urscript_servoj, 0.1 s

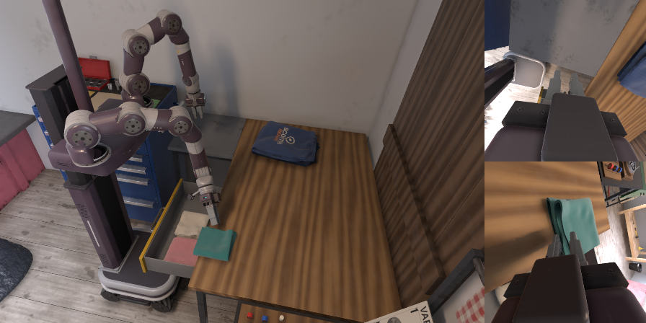R joints -31 85 7 80 95 -50 -71, 489 -128 846, 41 -64 -65, -12 -75 65, 20. L joints 47 12 45 113 112 -2 -60, 259 418 1011, 8 14 -99, 98 16 10, 20. Torso joints 856. Base. Camera 724 -933 1865, -12 76 -64, 98 19 3
servoj([-0.5401, 1.4805, 0.1161, 1.3919, 1.6636, -0.8642, -1.2322]) # right
rq_move(201) # right
servoj([0.8259, 0.2119, 0.7775, 1.9778, 1.9586, -0.0425, -1.0462]) # left
rq_move(201) # left
set_torso([0.856])
set_base([0.000, 0.000, 0.0000])

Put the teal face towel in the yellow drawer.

servoj([-0.5261, 1.4760, 0.1217, 1.3978, 1.6444, -0.8625, -1.2225]) # right
servoj([0.8250, 0.2110, 0.7786, 1.9772, 1.9589, -0.0432, -1.0456]) # left
set_base([-0.001, 0.006, 0.0000])
